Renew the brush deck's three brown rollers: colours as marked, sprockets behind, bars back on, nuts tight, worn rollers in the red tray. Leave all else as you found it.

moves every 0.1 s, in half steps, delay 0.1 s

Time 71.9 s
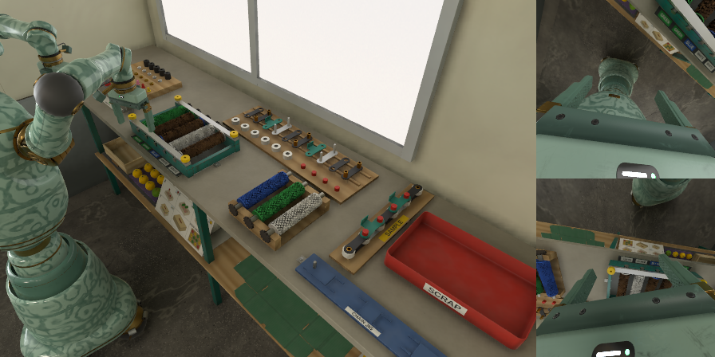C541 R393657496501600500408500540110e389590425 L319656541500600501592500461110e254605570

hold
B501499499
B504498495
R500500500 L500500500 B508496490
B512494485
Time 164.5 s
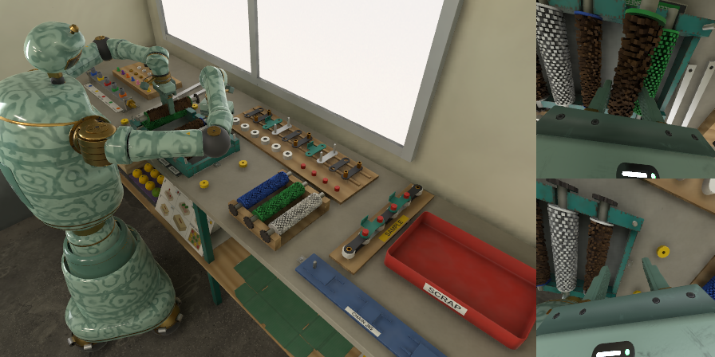C541 R447691541501600499594499467057e459649473 L391689583500600500441500581047e325637617

R408492559500530500500 L422494569500566500500
R410492557502530500500 L420498570500566500500
R410492557502532500500 L420498572500568500500
R412494555502530502500 L422498569500566500500
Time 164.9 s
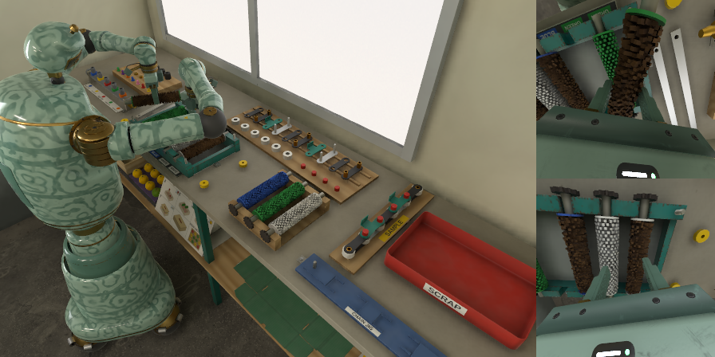C541 R427689554501600499584499446057e453644490 L374688599500600500488500599047e303634621

R412504555500530502500 L422498571500566500500
R421516549500526500500 L422498569502566500500
R449534533502518500500 L422496571502568500500
R480542511 L426496567500564500500
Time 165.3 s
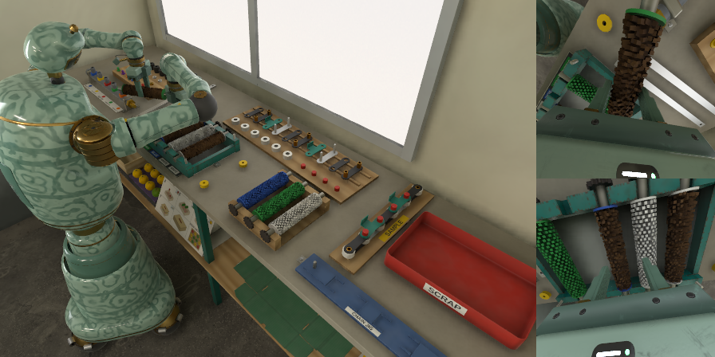C541 R409692565501600499571499429057e445643504 L357688614500600500538500592047e283634620

R496528501 L440498554500552500500
L454498542502538502500
R498500498 L475498522502522502500
R500500498 L493498505
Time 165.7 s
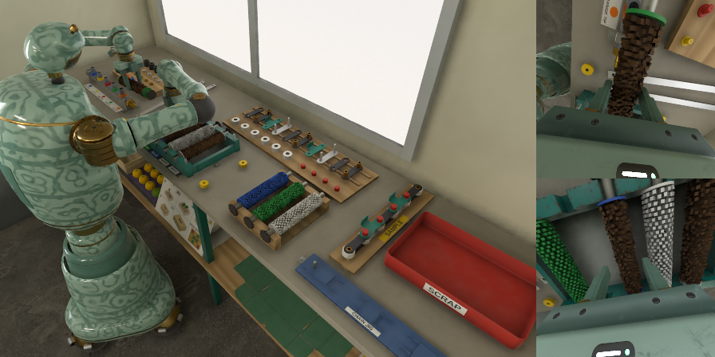C541 R408697566501600500570500428057e445646504 L345688625500600500568500573047e274635618

L500496500500500500500
hold
hold
hold
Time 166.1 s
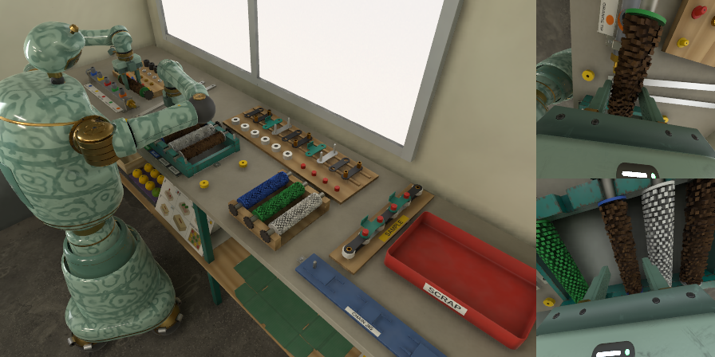C541 R408697566500600500570500428057e445646504 L345688625500600500569500572047e273635618

R502518498
R504536497
R502542498
R500540498
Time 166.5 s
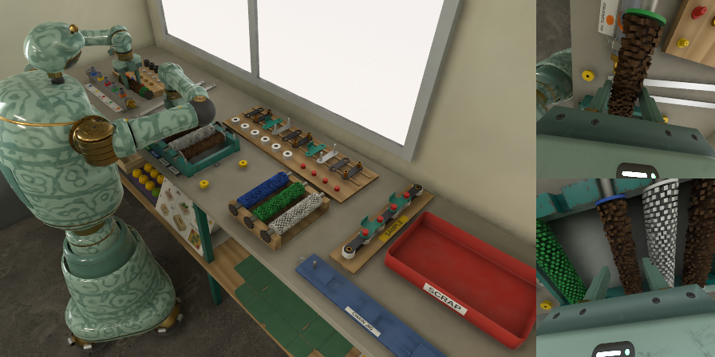C541 R408702566500600500570500428057e445650504 L345688625500600500569500572047e273635618

R498540498
R500534498500500500473
R500520498
hold
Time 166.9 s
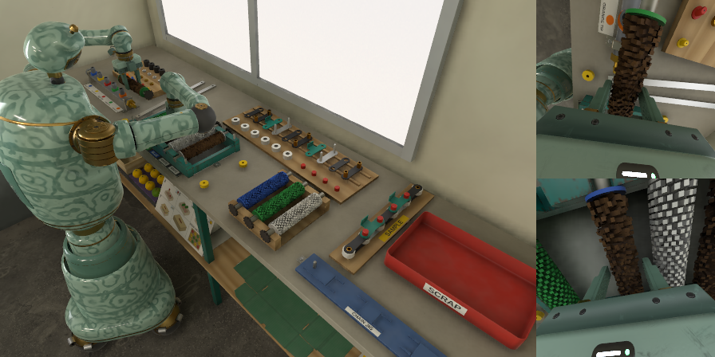C541 R408710566500600500570500428047e444655504 L345688625500600500569500572047e274635618

hold
R500500498
R500480498
R500458500 L503496495
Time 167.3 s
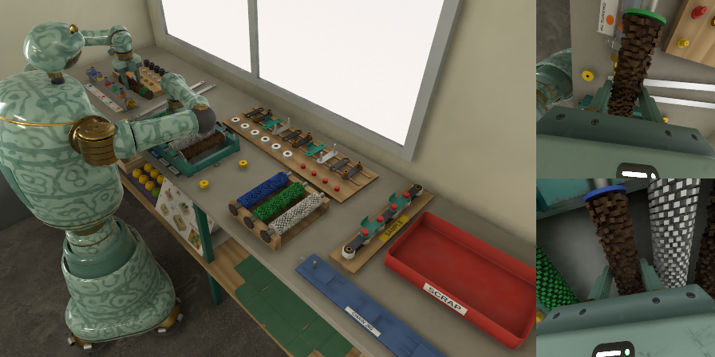C541 R408709566500600500570500428047e445654504 L345688625500600500569500572047e274635618

R500440500 L523496482
R502430498500502500500 L547496466
R510420488500508500500 L569496452
R520418476500516500500 L582496444
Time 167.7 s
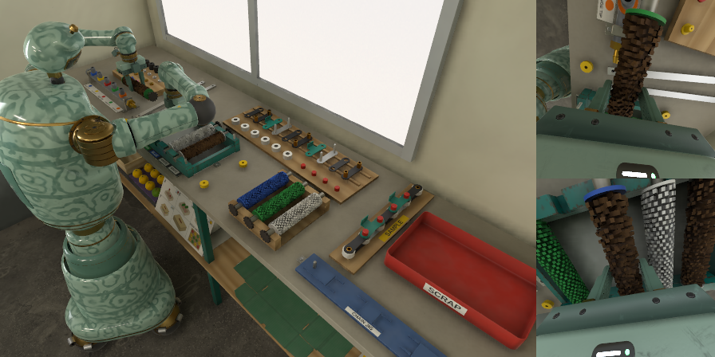C541 R409694565500600500568500426047e446643503 L355688619500600500569500572047e283633620

R541444453500530500500 L587496439
R561476429500544500500 L589496439
R570492420500550500500 L589498439
R572496419498550500500 L587498439
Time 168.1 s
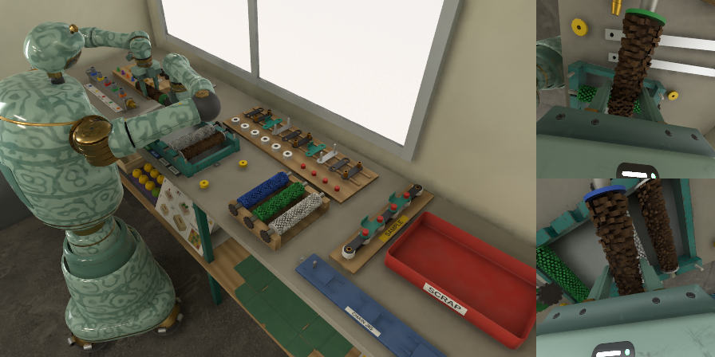C541 R421687552500600500544500410047e454636488 L374688606500600500569500572047e304632621

R570496418498552500500 L587496439
R570498418500552500500 L590496441
R572498417500552500500 L589496439
R572498417498552500500 L589496439
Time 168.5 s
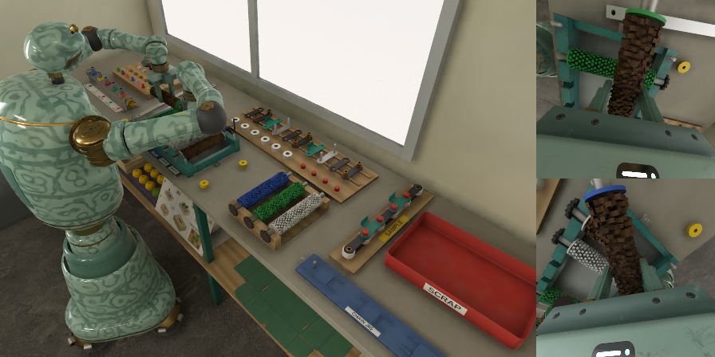C541 R436687535500600501506501400047e459635466 L394688593500600500569500572047e326632616

R570496418498552498500 L588496441
R570498418498552498500 L586496442
R570498418500552500500 L588496441
R570498418500552500500 L584496444
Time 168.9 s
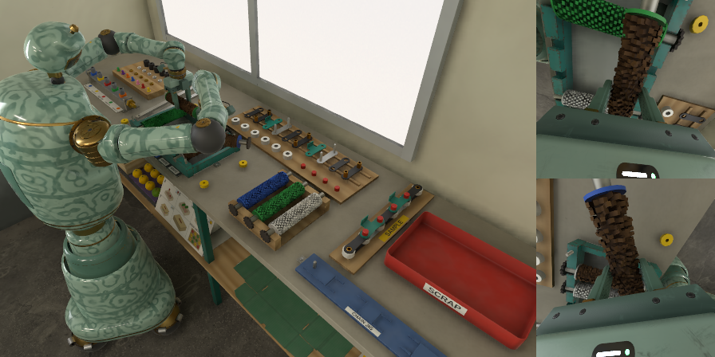C541 R452687517499600500467500406047e459635445 L414688581499600500569501572047e346632604

R570496420498552498500 L570496454
R566496422498550498500 L549496466
R555498436500540498500 L526496484
R539498453500530498500
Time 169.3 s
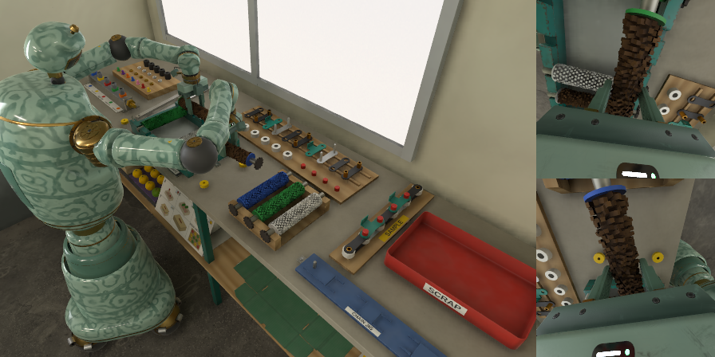C541 R466687501500600500436500423047e455638430 L425688573500600500569500572047e356632594

R520496474498516500500
hold
hold
hold
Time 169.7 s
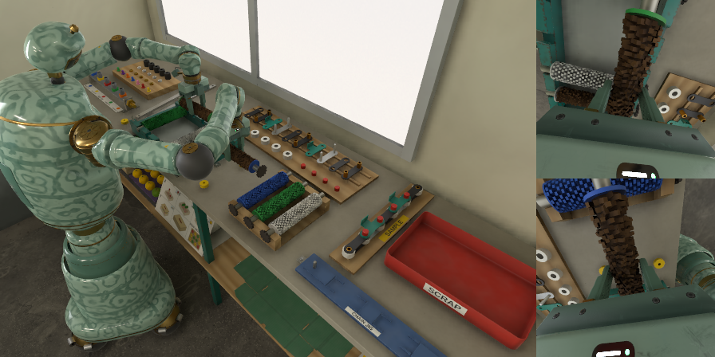C541 R469687498499600500431499428047e454638428 L425688573500600500569500572047e356632594

hold
B500498500
B500496500
B501493500
B501489500
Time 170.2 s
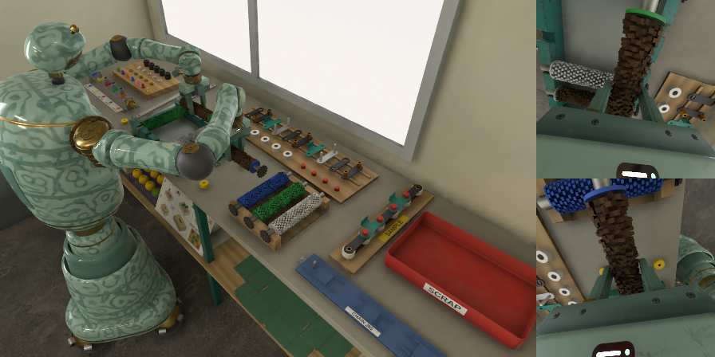C541 R470687497500600500431499428047e455638427 L426688572500600500569500572047e357632593

B501486500
B501483500
B501480500
B501477500
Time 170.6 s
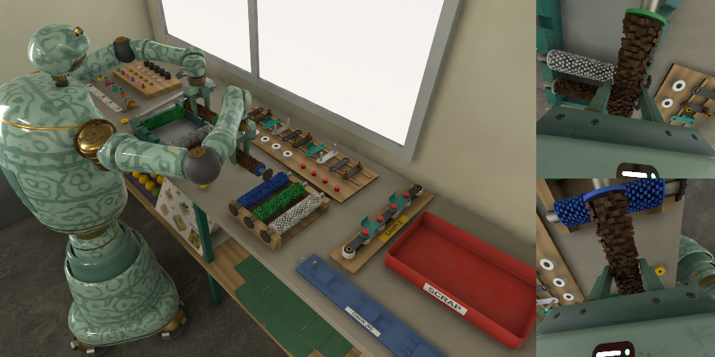C541 R476687492500600500431499428047e461638422 L432688567500600500569500572047e363632588

B502474500
B502471499
B502469499
B502466500
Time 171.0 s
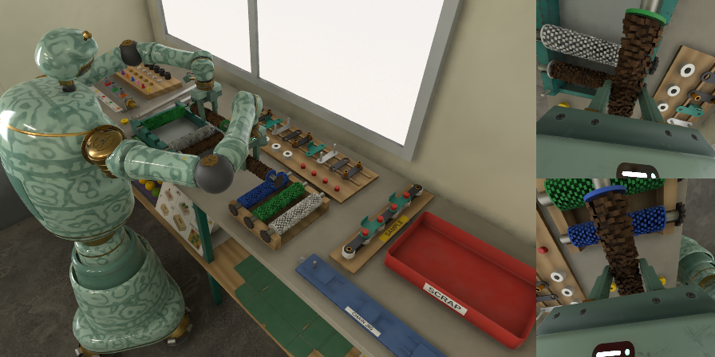C541 R485687483499600500431499428047e470638413 L442688558500600500569500572047e372632580

B502463500
B503460500
B503459499
B503457499
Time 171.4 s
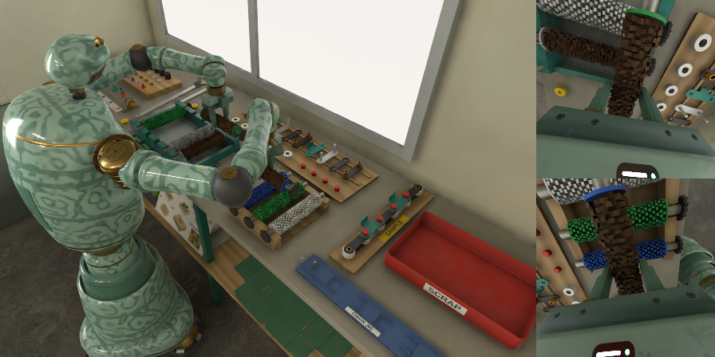C541 R498687472499600500431499428047e483638401 L455688547500600500569500572047e385632568

B503454500
B503451500
B503450499
B503449499
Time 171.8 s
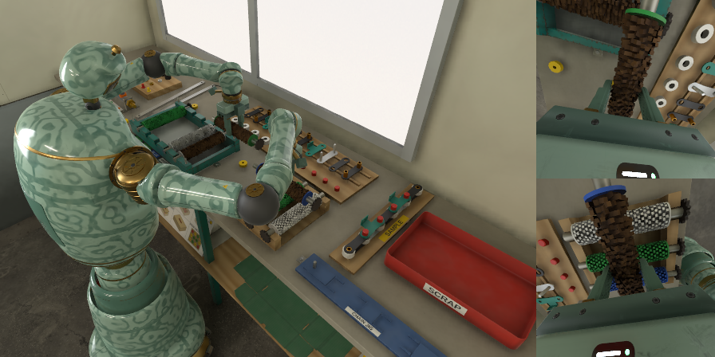C541 R514687457499600500431499428047e499638387 L470688532500600500570500572047e401632554

B504447500
B504446500
L500496498 B504443499
B503443499
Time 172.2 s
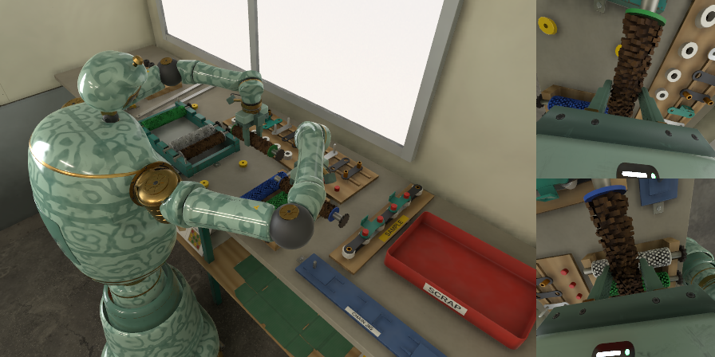C541 R532687441499600500430499428047e516638370 L489688516500600500570500572047e420632537

B504442499
B504441500
B504440500
B504438499
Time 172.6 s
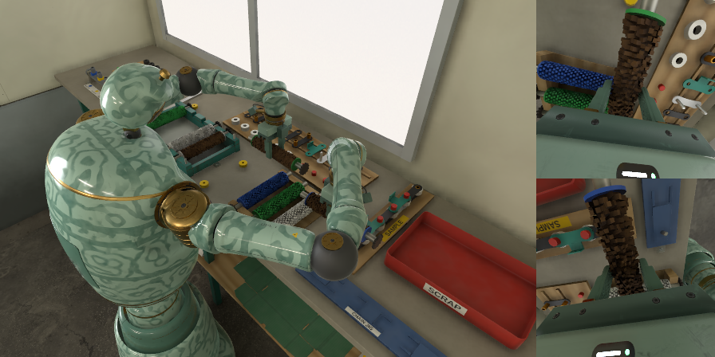C541 R551687423500600500430499428047e536638352 L508688498500600500570500572047e439632519

B504439499
B504438499
B504438499
B504439500
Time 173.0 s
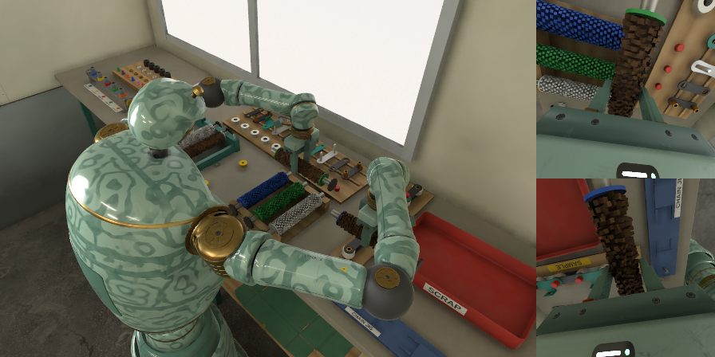C541 R571687404500600500430499429047e556638333 L528688479500600500570500571047e460632501

B504439500
B504439499
B504439499
B504440499
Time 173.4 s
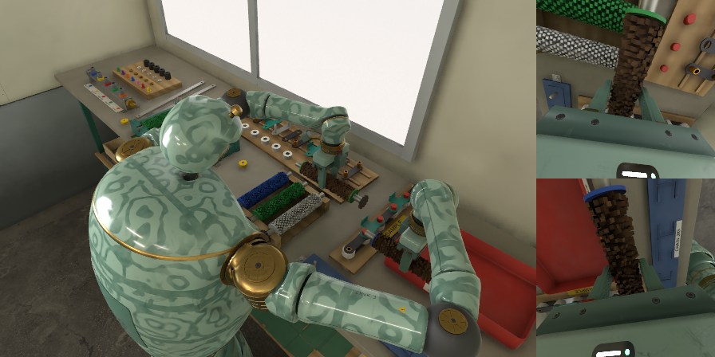C541 R591687385500600500430499429047e576638315 L549688461500600500570500571047e480632482

B504441500
B504441500
B504442499
B503445499
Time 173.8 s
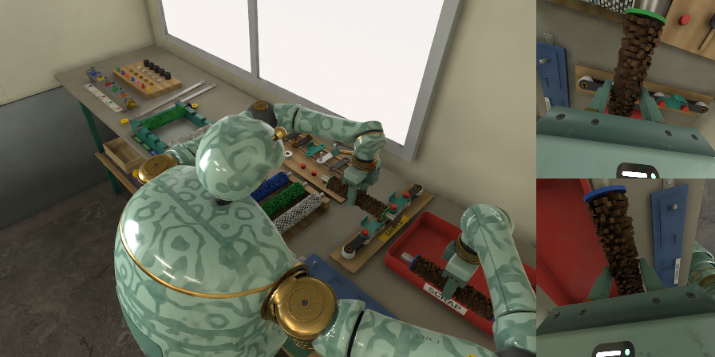C541 R610688367499600500430499429047e595638297 L568688443500600500570500571047e499632465

B503446499
B503448500
B504449500
B504451500
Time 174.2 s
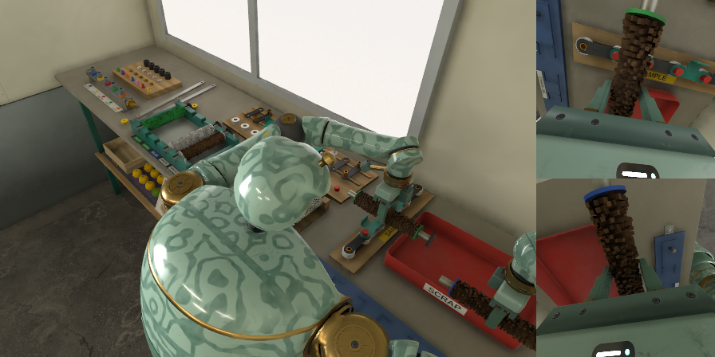C541 R627687351500600500430499429047e612638281 L585688427500600500570500571047e516632449

B503453499
B502455499
B503458499
B503460500
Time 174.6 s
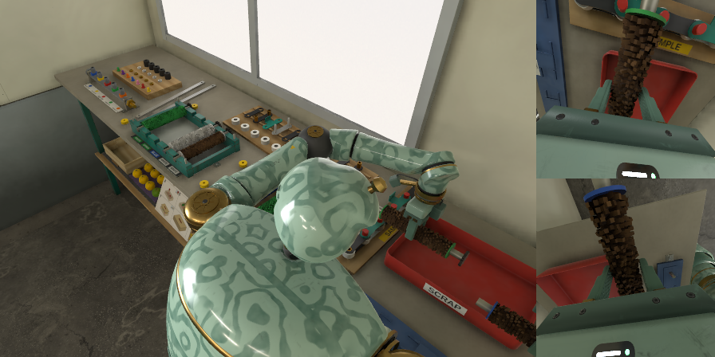C541 R642687337500600500430500429047e626638267 L600688413500600500570500571047e531632435

B502463500
B502464500
B502468500
B502470499
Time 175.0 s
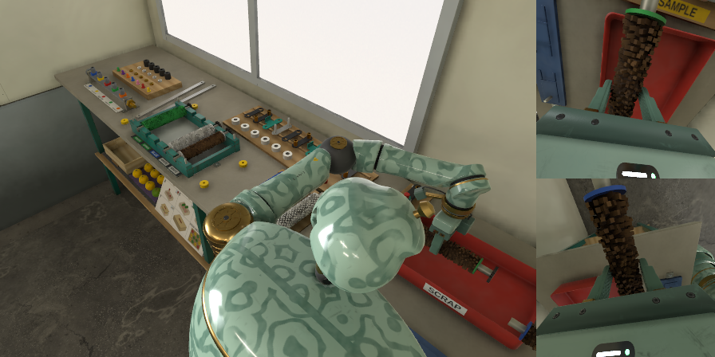C541 R654687326499600500430499429047e638638256 L611688402500600500570500571047e543632424

B502474499
B502476500
B501479500
B501482500
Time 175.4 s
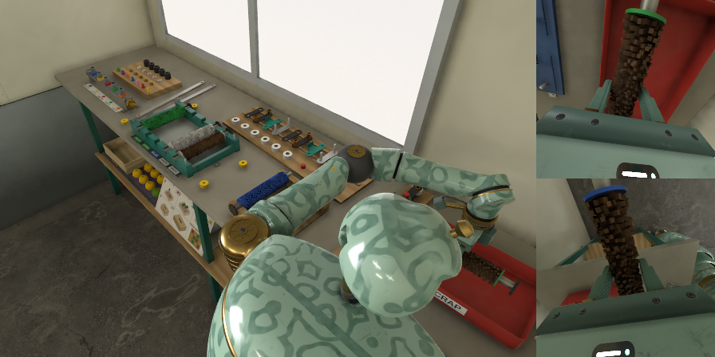C541 R662687319499600500429499429047e645638249 L620688394500600500571500571047e551632417

B501485500
B501488500
B501491500
B500494500
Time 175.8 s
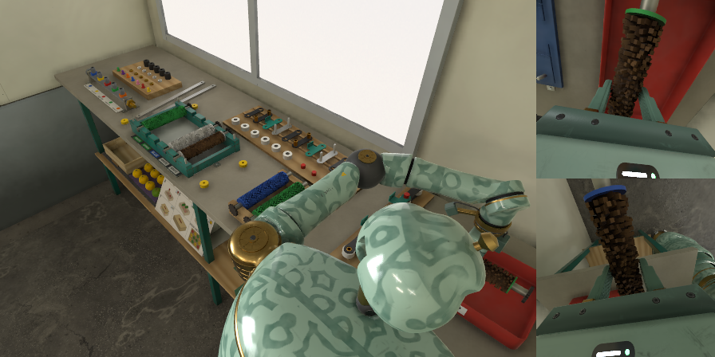C541 R666687315499600500429499429047e650638245 L624688391500600500571500571047e555632413

hold
hold
hold
hold
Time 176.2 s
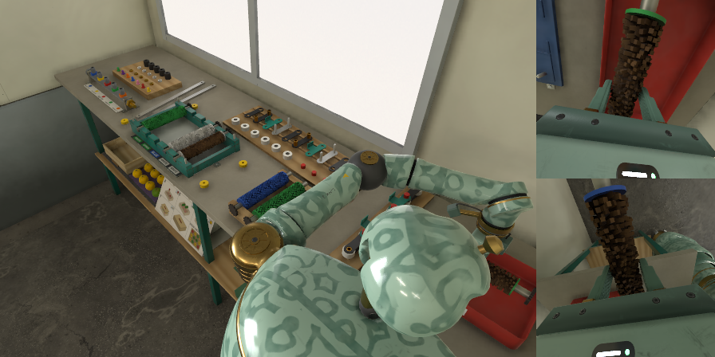C541 R666687315500600500429499429047e650638244 L624688390500600500571500571047e555632413

hold
hold
hold
L517504517505500495500
L538512536512500488500
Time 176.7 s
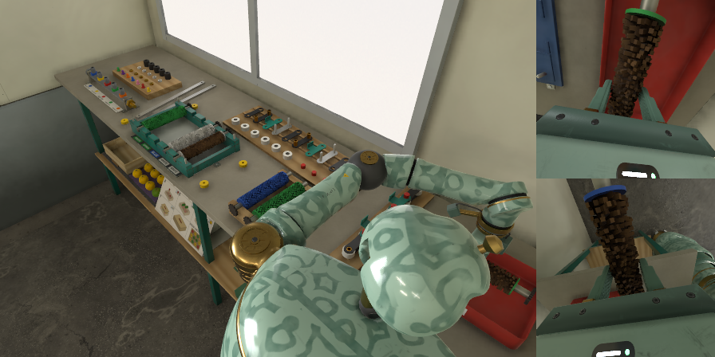C541 R666687314500600500429499429047e650638244 L624688391501600500571499571047e556633412

L557520552517498483500
L566524560519498481500
L569526562521498478500
L564530558521498478500
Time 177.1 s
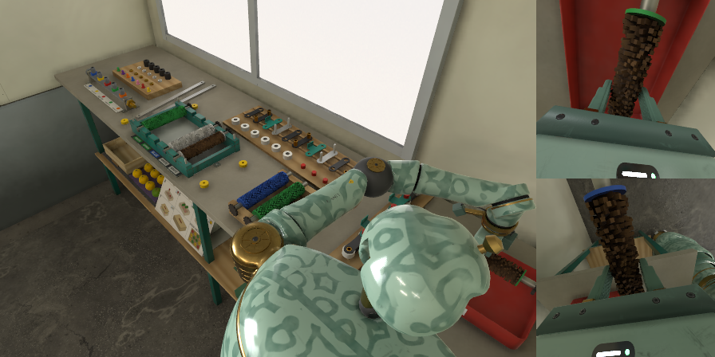C541 R666687314500600500429499429047e650638244 L637694402512598513569482570047e560637407

L546540543514500486500
L524546524509500491500
L510546511
L503544504
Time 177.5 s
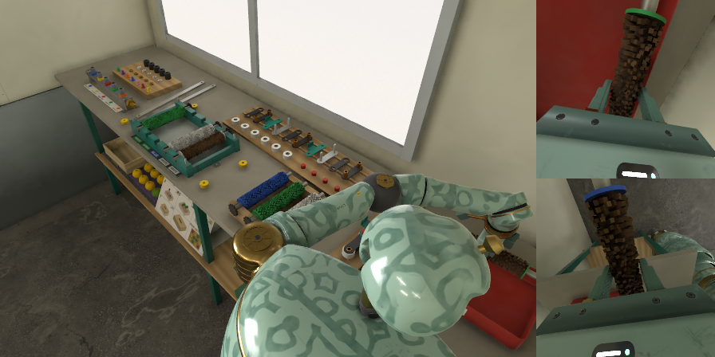C541 R666687315500600500430499429047e650638244 L646704411521595522566470569047e563645404

L500538500
L498532498
L498518498
hold
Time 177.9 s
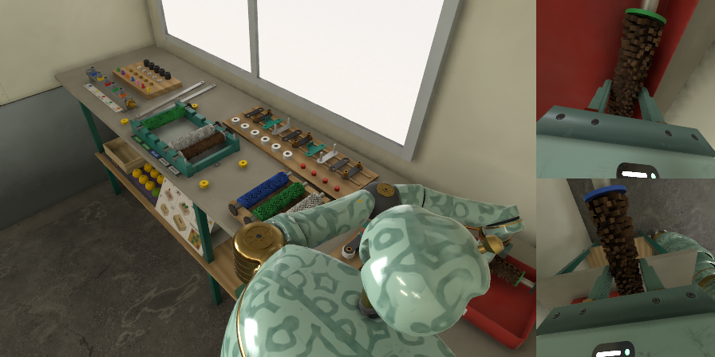C541 R666687314499600500429499429047e650638244 L646712411521595522566469569047e563649403

hold
hold
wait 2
L498500500
L498506500
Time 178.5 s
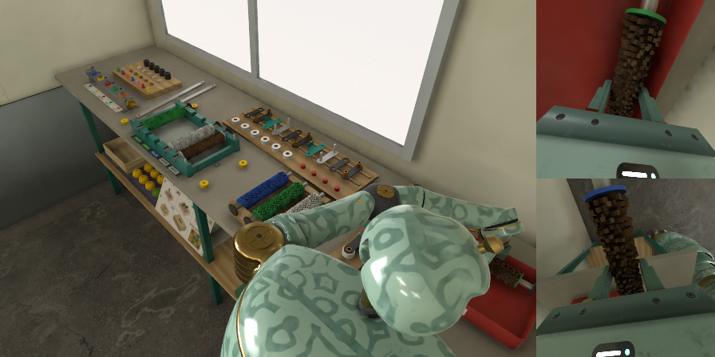C541 R666687314499600500429499429047e650638244 L646713411521595522566469569047e563649403

L498508498
L500506498
L500506498
L500510498
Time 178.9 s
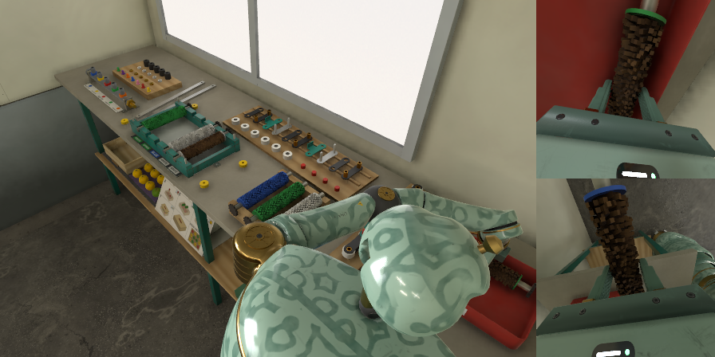C541 R666687314500600500429499429047e650638244 L646714411521595523566469568047e564650402

L498496500500500500500
hold
hold
L498496498
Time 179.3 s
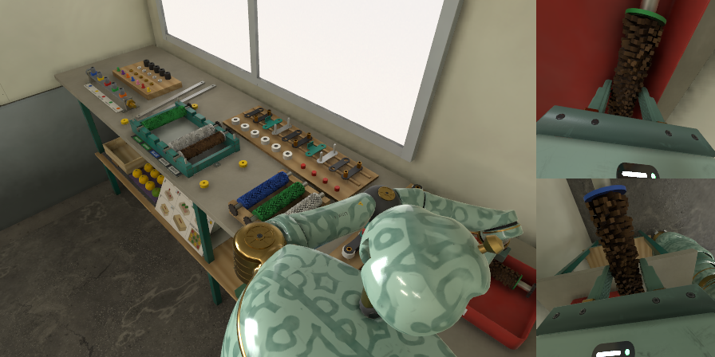C541 R666688315499600500429499429047e650638244 L646714411521595523566469568047e564650402

hold
hold
L500498500500500498510
L498498500500500498508
hold
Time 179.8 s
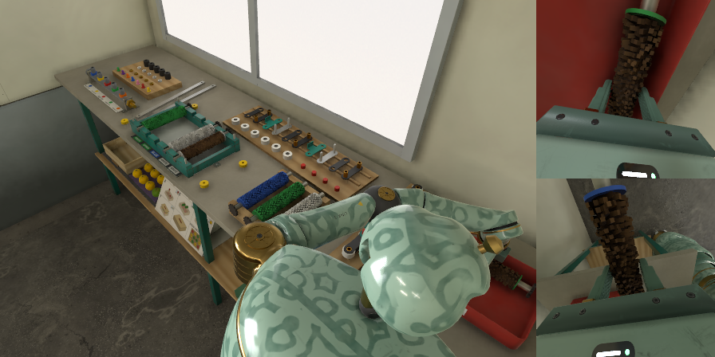C541 R666687314500600500429499429047e650638244 L646714411521595523566469568057e563650403

hold
R496496503 L498496498
R483496521 L493474493
R467496544 L488450488498500500500
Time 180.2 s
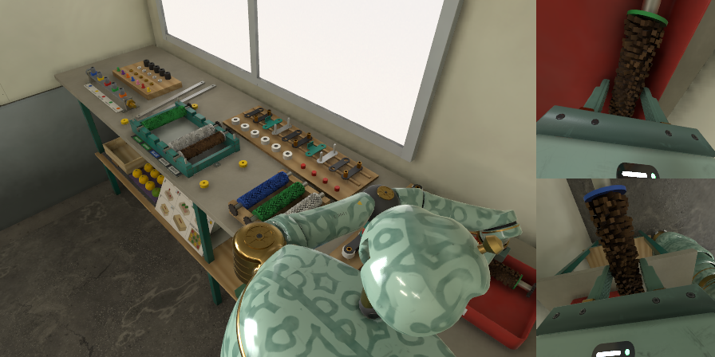C541 R665687315499600500429499429047e650638246 L646714410522595523566469568055e563649404

R452496565 L486432488494500503500
R441496576 L484420490491500508500
R438496581502498500500 L475412496486496512500
R438496581502498500500 L461416506483490517505
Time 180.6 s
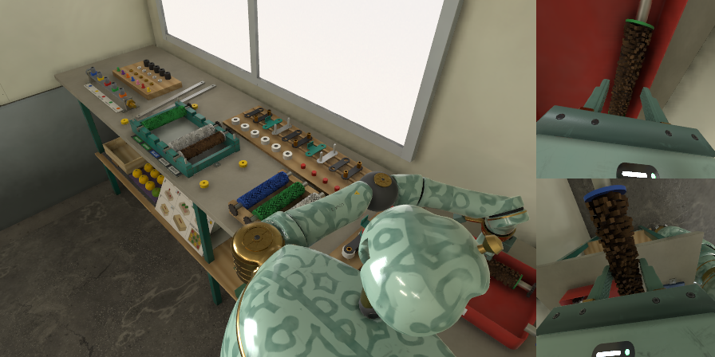C541 R655687330500600499430499429047e654635260 L643698408518597518567475570055e561638406

R438496581 L435446523486480512500
R438498583 L411478537491472508500
R438498583 L398496543495468505500
R438496581 L396500543496468503500
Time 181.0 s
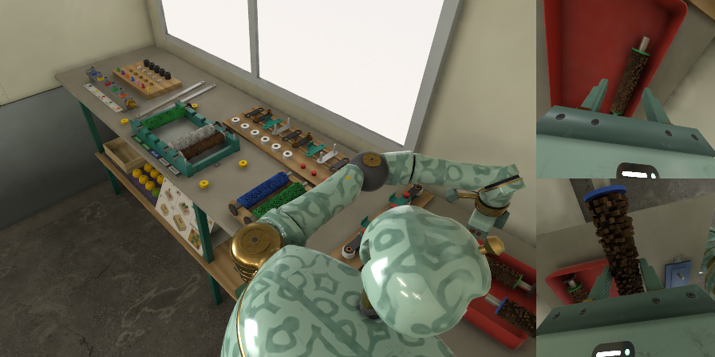C541 R642688348500600500430500429047e655631280 L628688414509599511556486582060e549631419

R438496581502498500500 L395500541496466503500
R442496578 L397500541496466503500
R453496562 L400502543496468503500e415504550
R467496544 L399502541496468503500e412508545
